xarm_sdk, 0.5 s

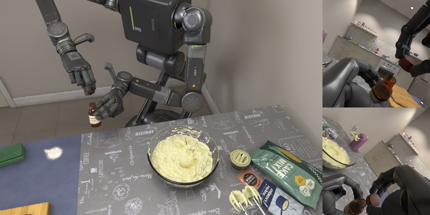R 493 51 244, 27 35 -90, 23 88 41, 19, tips 15 30 124, 24 63 125, 6 64 125, -10 43 56, -22 42 51. L 511 85 161, 97 -16 -20, -23 -88 -41, 32, tips 16 -22 124, 24 -69 125, 6 -68 125, -10 -43 56, -22 -42 51. Camera 888 627 780, -60 -41 -69, -56 83 -1
right.set_servo_cartesian([493.4, 51.4, 244.4, 155.4, 8.9, 161.6])
right.set_gripper_position(165)
right.move_thumb(15.1, 29.5, 124.4)
right.move_index(23.8, 62.7, 124.5)
right.move_middle(6.5, 63.5, 124.6)
right.move_ring(-10.1, 43.0, 55.8)
right.move_little(-21.9, 41.7, 50.9)
left.set_servo_cartesian([510.5, 84.9, 160.7, -116.4, -62.9, -75.6])
left.set_gripper_position(284)
left.move_thumb(15.9, -21.5, 124.5)
left.move_index(23.9, -69.2, 125.4)
left.move_middle(6.0, -68.1, 125.0)
left.move_ring(-9.8, -42.8, 55.6)
left.move_little(-21.9, -42.0, 50.7)

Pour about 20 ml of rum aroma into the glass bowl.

right.set_servo_cartesian([511.9, 54.4, 217.9, 159.3, 5.5, 152.0])
right.set_gripper_position(29)
right.move_thumb(14.6, 46.0, 119.4)
right.move_index(22.6, 57.1, 122.8)
right.move_middle(6.2, 53.4, 120.5)
right.move_ring(-10.2, 43.3, 55.6)
right.move_little(-21.3, 41.0, 51.1)
left.set_servo_cartesian([497.8, 145.3, 166.6, -125.2, -57.4, -64.6])
left.set_gripper_position(151)
left.move_thumb(18.1, -39.7, 120.4)
left.move_index(22.8, -60.2, 123.3)
left.move_middle(6.4, -60.4, 122.3)
left.move_ring(-10.1, -42.8, 55.5)
left.move_little(-21.5, -41.9, 51.0)
